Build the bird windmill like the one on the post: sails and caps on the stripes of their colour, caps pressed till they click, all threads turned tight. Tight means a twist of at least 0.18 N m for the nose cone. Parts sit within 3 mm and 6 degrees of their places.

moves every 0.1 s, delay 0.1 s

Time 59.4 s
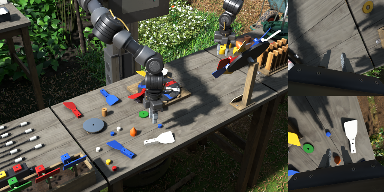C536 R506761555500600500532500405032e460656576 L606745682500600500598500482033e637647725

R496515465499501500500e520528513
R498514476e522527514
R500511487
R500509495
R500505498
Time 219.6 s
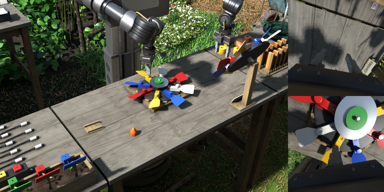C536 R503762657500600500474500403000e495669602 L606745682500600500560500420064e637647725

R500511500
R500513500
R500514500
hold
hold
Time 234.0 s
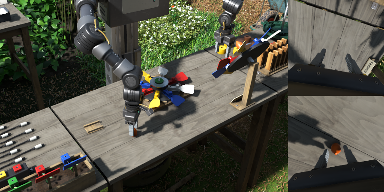C536 R484774554500600500474500403047e441665573 L606745682500600500560499420064e637647726

R500506500
R500503500
hold
hold
hold
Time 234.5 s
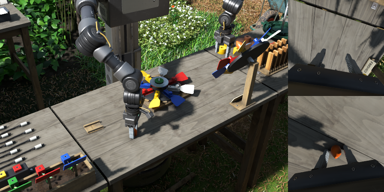C536 R484778554500600500474500403047e442667573 L606745682500600500560500420064e637647726

hold
R500500500500500500460
R500500500500500500460
R500500500500500500460
R500500500500500500465
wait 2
R500498501
R500494501
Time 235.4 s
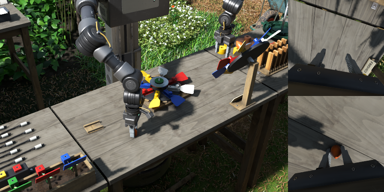C536 R484778554500600500474500403031e442667573 L606745682500600500560500420064e637647726

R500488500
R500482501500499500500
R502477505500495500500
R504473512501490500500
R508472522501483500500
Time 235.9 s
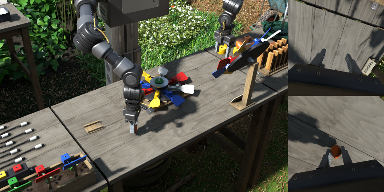C536 R484771555500600499477500403031e440662572 L606745682500600500560500420064e637647725

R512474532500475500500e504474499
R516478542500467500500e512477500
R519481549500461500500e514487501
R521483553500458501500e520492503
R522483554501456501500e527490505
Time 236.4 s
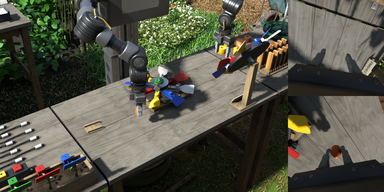C536 R491758573500600499526499403032e442651572 L606745682500600500560500420064e637647725

R522485556501456500500e533488508
R521488555501456500500e538487511
R521491556500455500500
R522492556500455500500
R522494556500455500500
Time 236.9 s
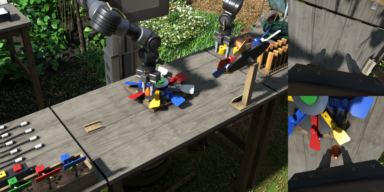C536 R503751601500600500588500452031e460645576 L606745682500600500560500420064e637647725

R522496557500455500500
R520499553501458500500
R518501547501463500500
R514504537500471500500
R510506526500479500500
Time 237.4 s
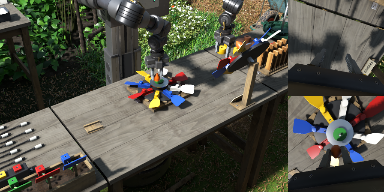C536 R514750629500600500596500527031e484645589 L606745682500600500560500420064e637647725

R506507516500487500500
R503506507500494500500
R501504502500498500500
R500502500
hold
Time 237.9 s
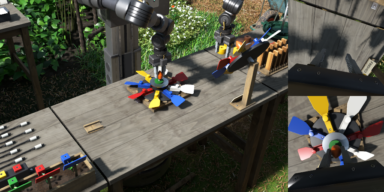C536 R517752637500600500588500548031e491647595 L606745682500600500560500420064e637647725

hold
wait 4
R499501500
R498503500
R498504500
R499504500
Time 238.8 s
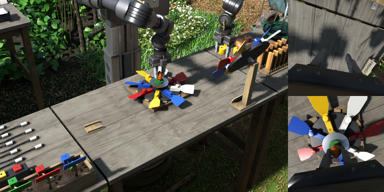C536 R516753637500600500588500548031e491648595 L606745682500600500560500420064e637647726

R500505500
R500505500
R500504500
R500504500e502500501
R499504500
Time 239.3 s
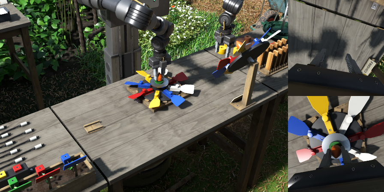C536 R516756637500600500588500547031e491650595 L606745682500600500560500420064e637647726

R499504500
hold
hold
R499504500500513500500
R499504500500528500500
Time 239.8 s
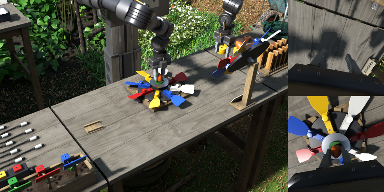C536 R516756637500600500589500546031e491649595 L606745682500600500560499420064e637647725

R500504500500542500500
R500505500500553500500
R499505500500558499500
R499505500500559499500
R499505500500559500500
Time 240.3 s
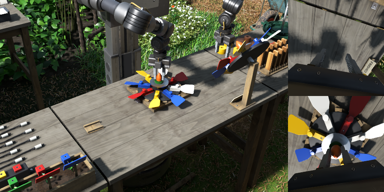C536 R516756637500600500593500464031e489654593 L606745682500600500560499420064e637647725

R499505501501559500500e496512498
R499504501501560500500
R499504501500560500500
R499504501500559500500
R499504501501559500500
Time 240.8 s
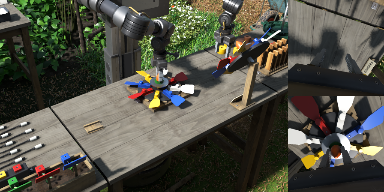C536 R516756637500600500514500401031e487659592 L606745682500600500560499420064e637647726

R499504501500560500500e499505500
R499504501500559500500e501498500
R499504501500559500500e499505500
R499504501500560500500e499506500
R499504501500560499500e501501501
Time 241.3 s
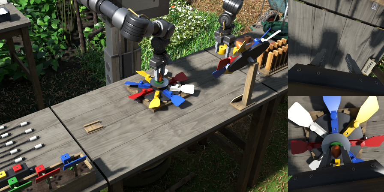C536 R516756637500600500421500439031e486661592 L606745682500600500560499420064e637647725

R500504501500559500500e501502501
R500504501501560500500e497508499
R500504501501560499500e499503500
R500504501500560499500e501501501
R500504501500559500500e499505500
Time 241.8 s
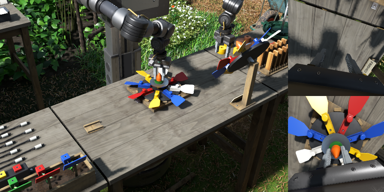C536 R516756637500600500408500539031e486661591 L606745682501600500560499420064e637647725

R500504501500560500500e499506500
R500504501500558499500e501499500
R500504501500549499500
R500504500500538500500
R500504500500521500500
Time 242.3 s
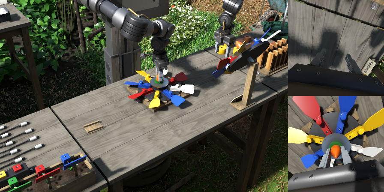C536 R516756637500600500479500598031e486661592 L606745682500600500560499420064e637647725

R500504500500508500500
hold
hold
R500502500500500500510
R500500501500498500500
R500500501500488500500
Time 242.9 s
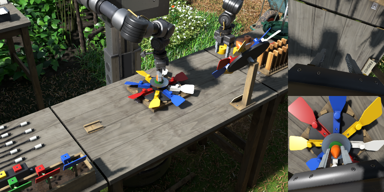C536 R516756637500600500491500600031e486662591 L606745682500600500560499420064e637647726

R500500500500475500500e502492500
R499500500500460500500
R499499500500450500500
R500500500500445500500
R500500500500445500500e504490502
